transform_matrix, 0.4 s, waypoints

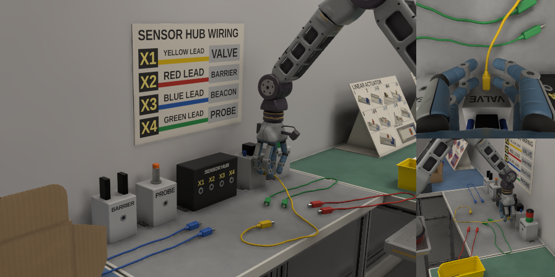R 815 32 67, 2 1 -100, -2 100 1, 24, tips 19 -20 146, 18 20 146, -18 20 147, -18 -20 147. Camera -12 1177 513, 67 -70 -24, -72 -69 1
matrix: -1.000 -0.025 0.016 0.815 -0.025 1.000 0.006 0.032 -0.016 0.005 -1.000 0.067; gripper: 0.024; thumb: 0.019 -0.020 0.146; index: 0.018 0.020 0.146; middle: -0.018 0.020 0.147; ring: -0.018 -0.020 0.147

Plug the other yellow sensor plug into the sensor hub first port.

matrix: -0.998 0.065 0.018 0.809 0.065 0.998 0.004 0.044 -0.017 0.005 -1.000 0.088; gripper: 0.034; thumb: 0.019 -0.025 0.146; index: 0.018 0.025 0.147; middle: -0.018 0.026 0.147; ring: -0.018 -0.025 0.147
